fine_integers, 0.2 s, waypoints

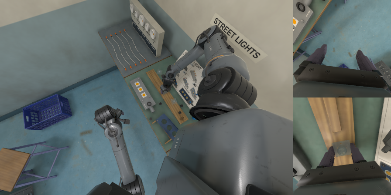R 201 -484 822, 0 0 -100, -58 -82 0, 51. L 388 -53 1056, 0 0 -100, 0 100 0, 94. Base. Camera 183 -50 1725, 15 -31 -94, -91 -42 0
20072,-48357,82156,-29928,9554,23,5098,38849,-5316,105572,-1,-31415,-1,9400,0,0,0

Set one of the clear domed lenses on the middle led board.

21130,-48015,85085,-29928,9555,-3,4621,38839,-5315,105583,0,-31415,-1,9400,8,5,0
